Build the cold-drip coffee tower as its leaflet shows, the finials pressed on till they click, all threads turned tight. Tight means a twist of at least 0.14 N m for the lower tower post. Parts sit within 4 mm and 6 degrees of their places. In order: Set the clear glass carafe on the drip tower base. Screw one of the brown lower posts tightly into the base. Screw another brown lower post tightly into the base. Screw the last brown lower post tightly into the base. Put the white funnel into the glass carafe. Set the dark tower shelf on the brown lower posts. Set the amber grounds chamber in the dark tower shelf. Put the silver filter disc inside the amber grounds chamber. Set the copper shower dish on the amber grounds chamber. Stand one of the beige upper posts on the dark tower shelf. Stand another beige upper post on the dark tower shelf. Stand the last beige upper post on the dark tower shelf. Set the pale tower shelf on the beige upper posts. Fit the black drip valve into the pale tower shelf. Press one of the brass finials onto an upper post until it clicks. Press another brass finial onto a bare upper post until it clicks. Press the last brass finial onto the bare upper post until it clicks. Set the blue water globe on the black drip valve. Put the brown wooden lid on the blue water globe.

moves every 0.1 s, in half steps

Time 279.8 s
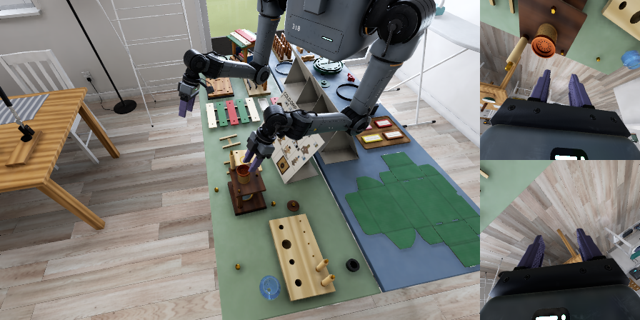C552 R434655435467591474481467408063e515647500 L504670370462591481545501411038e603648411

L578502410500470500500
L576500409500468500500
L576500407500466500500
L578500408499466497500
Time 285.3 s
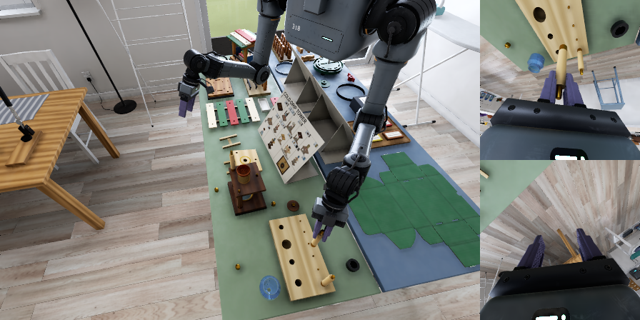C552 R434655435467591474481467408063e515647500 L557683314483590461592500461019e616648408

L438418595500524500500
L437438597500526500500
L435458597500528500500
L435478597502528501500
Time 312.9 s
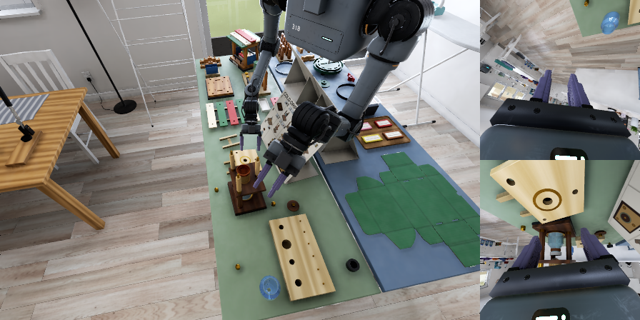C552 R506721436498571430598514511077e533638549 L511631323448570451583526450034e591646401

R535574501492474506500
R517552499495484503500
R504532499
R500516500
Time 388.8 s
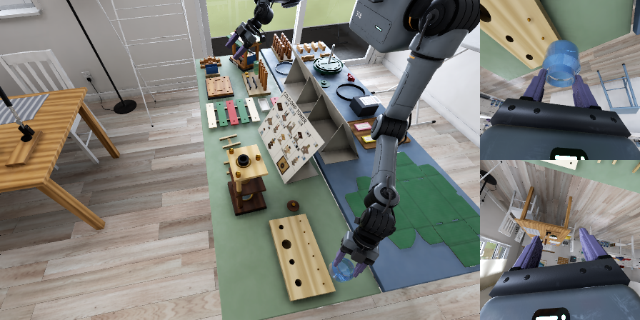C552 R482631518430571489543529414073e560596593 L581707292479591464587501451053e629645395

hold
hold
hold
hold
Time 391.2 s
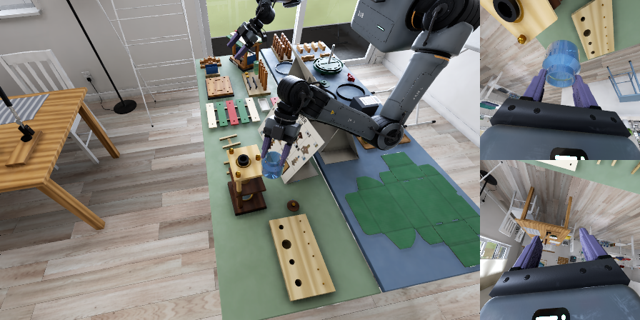C552 R484631518430571490542529414073e561596594 L518641359479591463587500451053e609634380

L421498582
L422500579498500502500
L431498569
L444498556
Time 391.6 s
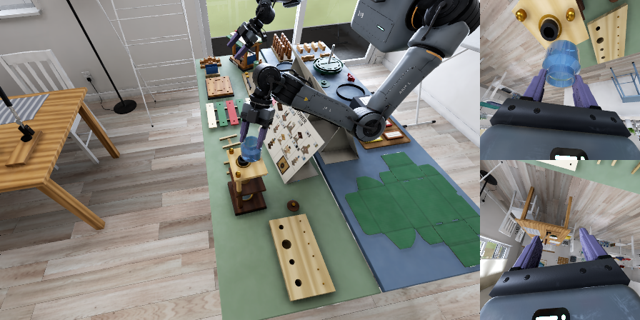C552 R484631518430570490542529414073e561596594 L502641376479590463587500451053e595628384

L463500538
L478504523
L489512508
L496518503
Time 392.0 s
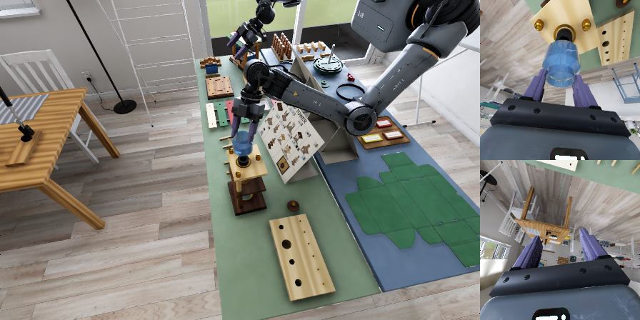C552 R484631518430571490542529414073e561596594 L496642382478590463587501451053e590626388

L502512500
hold
hold
L500500500
hold
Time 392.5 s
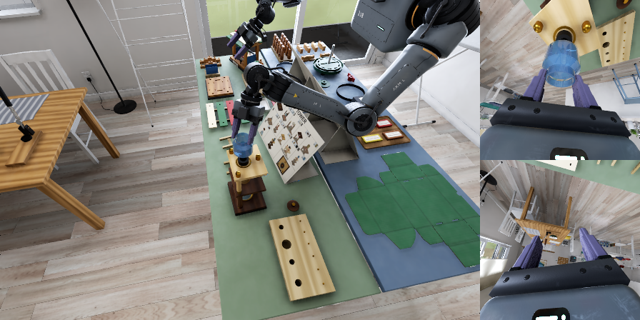C552 R484631518430571489542529414073e561596594 L496644382478590463587501451053e591627388

hold
L498498500
hold
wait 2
L500502500
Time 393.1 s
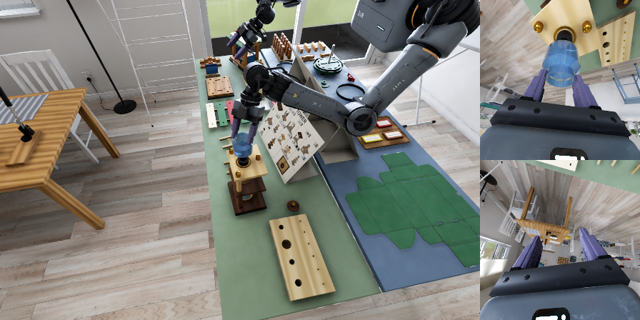C552 R484631518430571489542529414073e561596594 L496644382478590463587501451053e591627388

L500506500
L500510500500500498500
L500510500
L500510500
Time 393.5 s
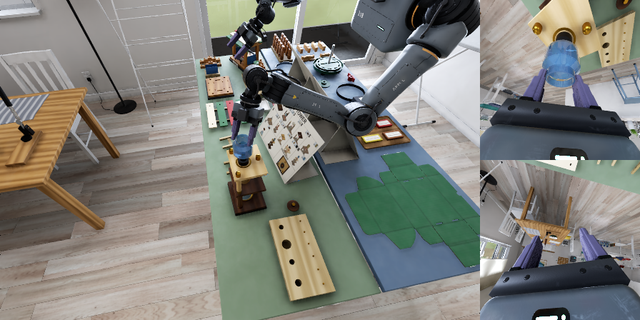C552 R484631518430571489542529414073e561596594 L496646382479590463587500451053e591627388

L502510500
L500510500
L500510500
L500510500
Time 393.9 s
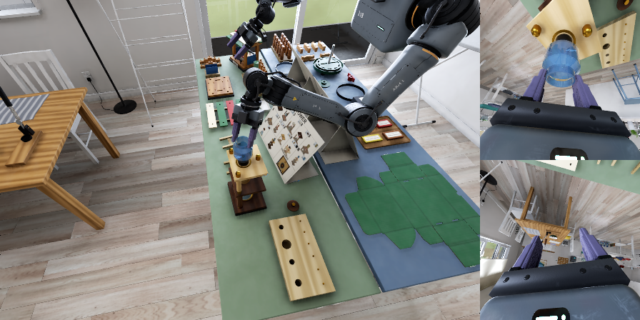C552 R484631518430571489542529414073e561596594 L496649382479590463587500451053e592628388

L500510500
L500510500
L500510500
L500510500
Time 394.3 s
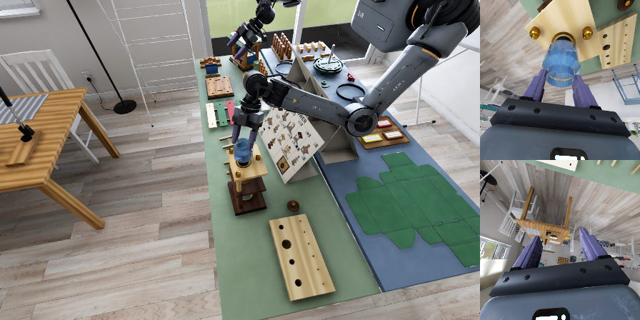C552 R484631518430571489542529414073e561596594 L496651382479590463587500451053e592628389

L500510500
hold
hold
L500504500500500500513
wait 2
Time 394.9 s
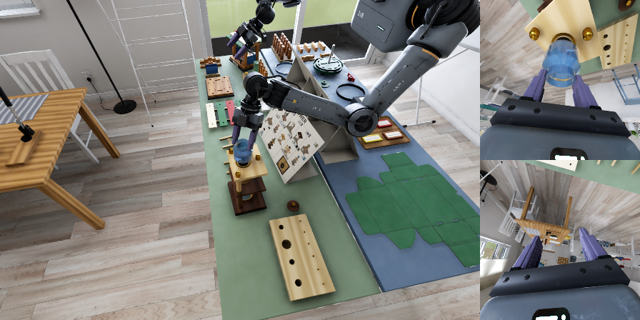C552 R484631518430571489542529414073e561596594 L496652382479590462587500451053e593628389

hold
hold
hold
hold
hold
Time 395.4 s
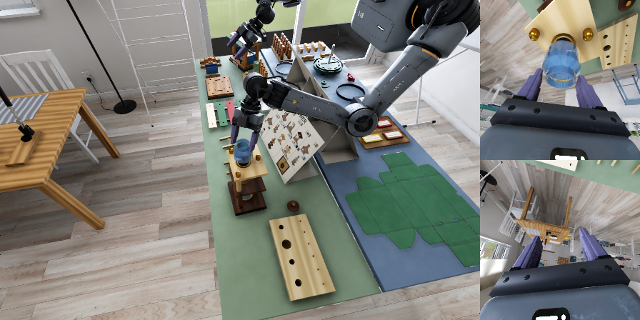C552 R484631518430571489542529414073e561596594 L496652382479590463587500451066e593629389

L500486500
L502470500
L505452497500502500500
L515444495
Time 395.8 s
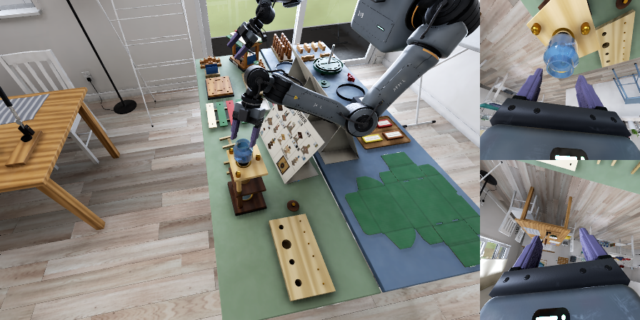C552 R484631518430571489542529414073e561596594 L497644381478590463587500450066e592627388

L535454491500504500500
L556474486502508500500
L580494480502510498500
L595508476500512498500
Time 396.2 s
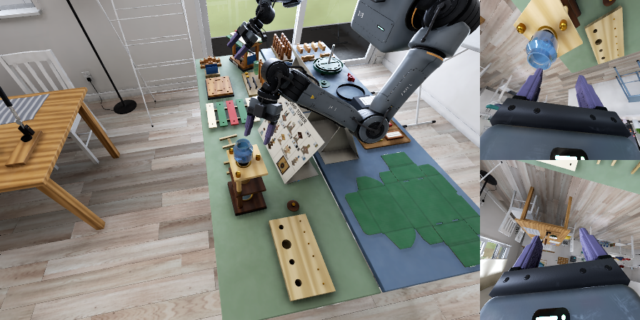C552 R484631518430571489543529414073e561596594 L511639378476591465583500444066e600631384

L605532474500514500500
L609554473500514500500
L611574473500514498500
L607588474500512498500
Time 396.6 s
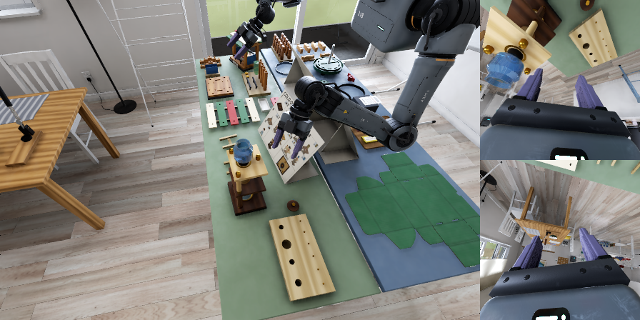C552 R484631518430571489543529414073e561596594 L536653372473591468576500435066e628641383

L597592476500510500500
L583592479500510500500
L560592486500508498500
L539590492500506500500
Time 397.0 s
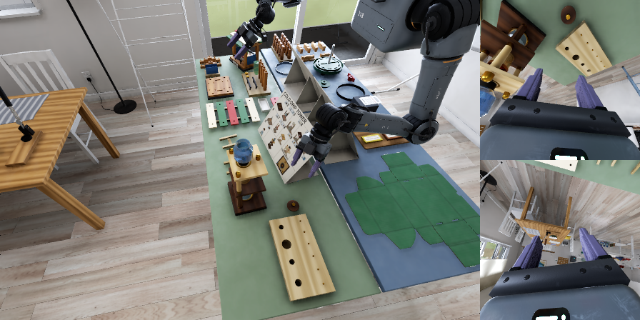C552 R484631518430571489543529414073e561596594 L552673368471591470572500430066e653645395

L517590494
L506592499
L500590500
L500592502e502502512
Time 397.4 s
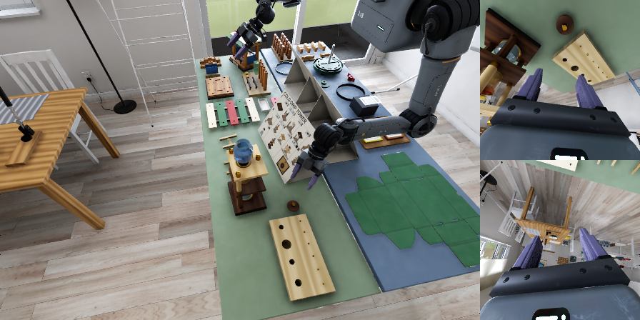C552 R484631518430571489542529414073e561596594 L553694368470591471571500430066e657646404

L500592502e498502509
L500590500e493504514
L498590502500500500500e485504515
L500590502
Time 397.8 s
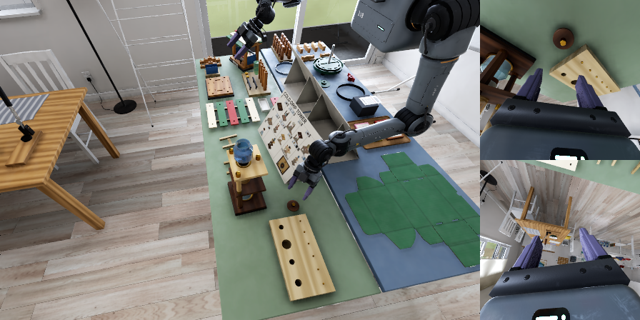C552 R484631518430570489542529414073e561596594 L553715368471591470571500430066e656647407

L500586502
L500580502
L498556500
L500534500
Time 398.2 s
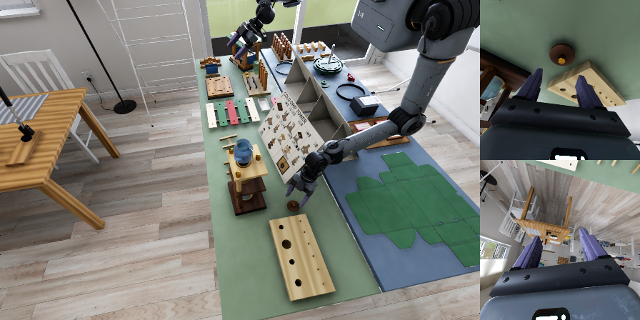C552 R484631518430571490542529414073e561596594 L553730368471591470571500430066e651648408

L502516500
hold
L500500500
hold
L500502500500500500466
L498508500
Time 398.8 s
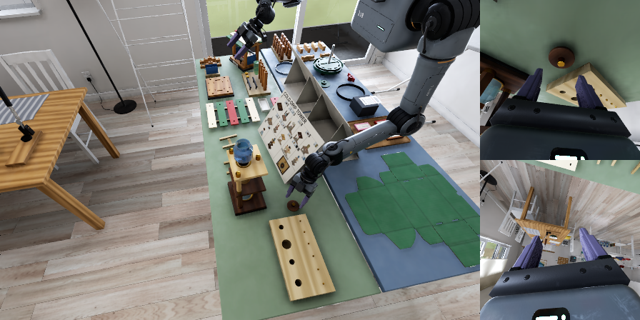C552 R484631518430571489542529414073e561596594 L553731368470591470571500430066e650648408

L498516500
L498530500
L500540500
L500534500
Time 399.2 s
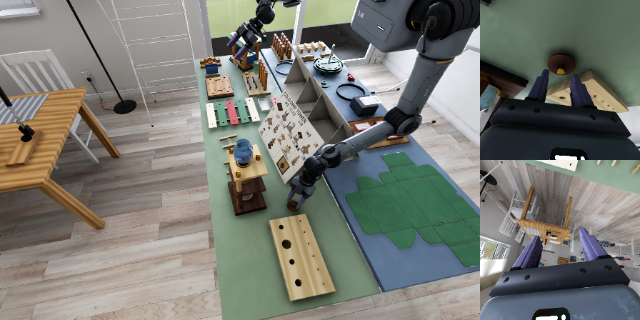C552 R484631518430571490542529414073e561596594 L553738368471591470571500430036e647648408

L500522500
L500510500
hold
L500500500
hold
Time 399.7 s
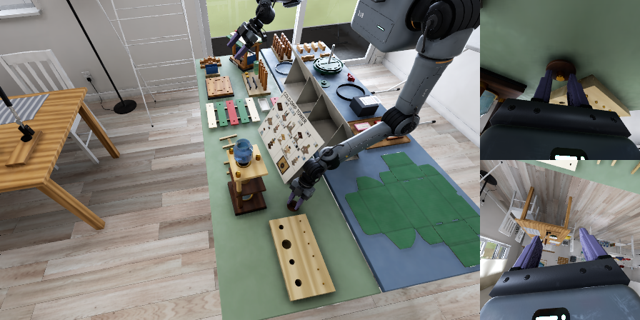C552 R484631518430571489542529414073e561596594 L553741368470591470571500430032e645648408

L500500500498500500468
hold
L500500500500500500500
hold
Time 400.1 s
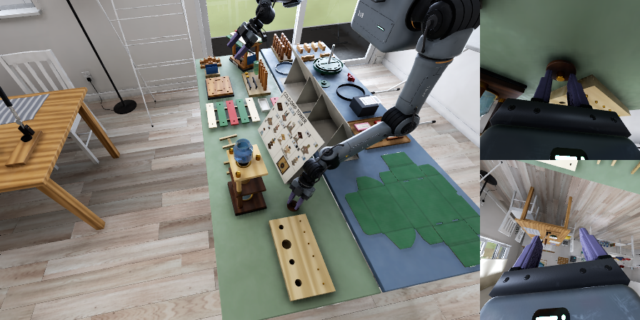C552 R484631518430571489542529414073e561596594 L553741368470591470571500430028e645648408

hold
hold
hold
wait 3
L500486500
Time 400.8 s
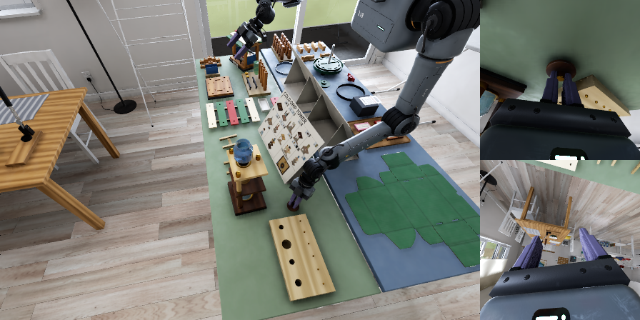C552 R484631518430571489542529414073e561596594 L553741368470591470571500430014e645648408

L500468500
L502444498
L502424500
L500412500
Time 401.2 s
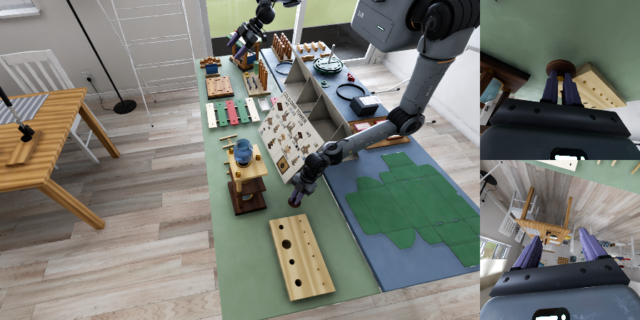C552 R484631518430571489542529414073e561596594 L553729368470591470571500430014e651648409

L498408500
L498406500
L500408500
L500408500
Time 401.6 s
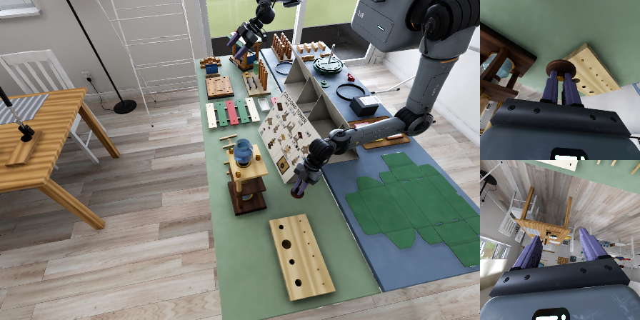C552 R484631518430571489543529414073e561596594 L553708368470591470571500430014e656647407

L500406498
L498406500
L498408500
L494408501
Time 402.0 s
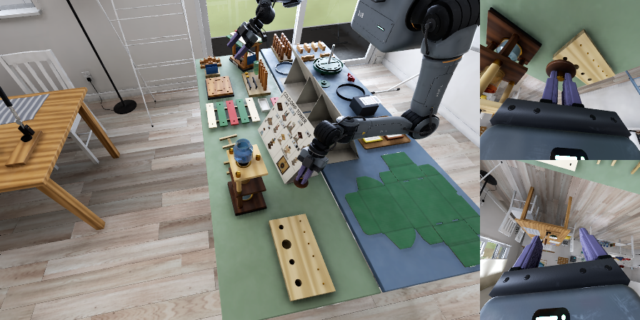C552 R484631518430571489542529414073e561596594 L553689368470591470571500430014e658646401

L486406501
L465406507
L442406514
L416404519
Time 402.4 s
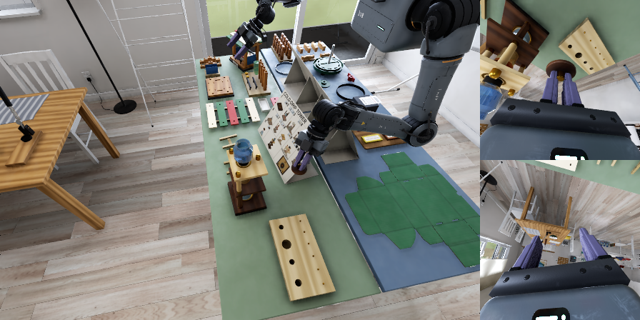C552 R484631518430571489542529414073e561596594 L546666370470591470571500430014e647644390

L399406523e368490474
L389406527e357480489
L388410529e358468495
L387424527
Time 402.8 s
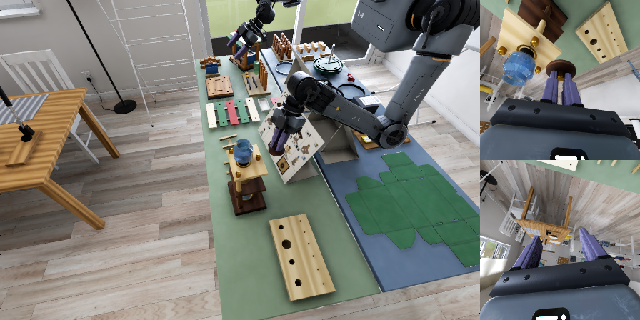C552 R484631518430570490542530414073e561596594 L522645376471591470571500430014e617639386

L389444527
L401470526
L419490521
L446500515
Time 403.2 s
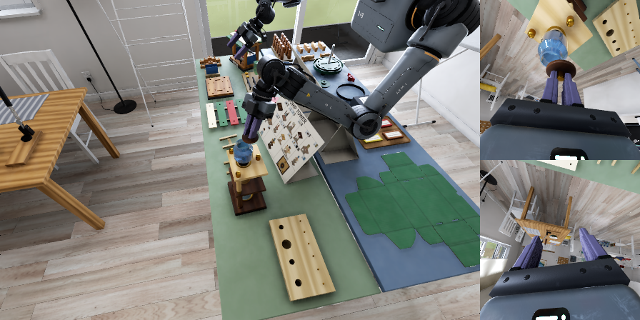C552 R484631518430570490542529414073e561596594 L500637381471591470571499430014e595630389

L467504509
L486516503
L496520501
L500514500
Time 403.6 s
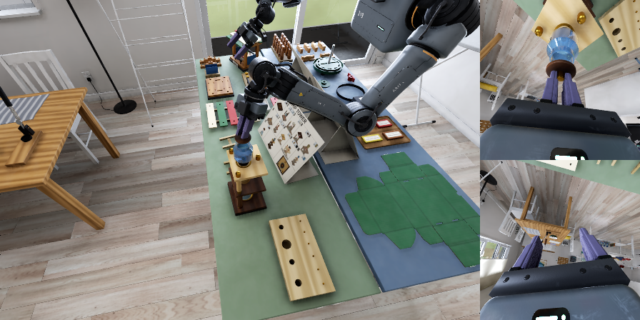C552 R484631518430571489542529414073e561596594 L496639382470591470571500430014e593629391

L500506500
hold
hold
hold
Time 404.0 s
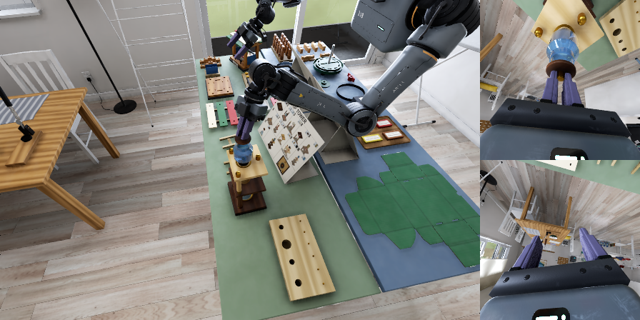C552 R484631518430571489542529414073e561596594 L496640382470591470571500430014e593630391

L500504500
L500508500
L500512500498500500500
L500512500
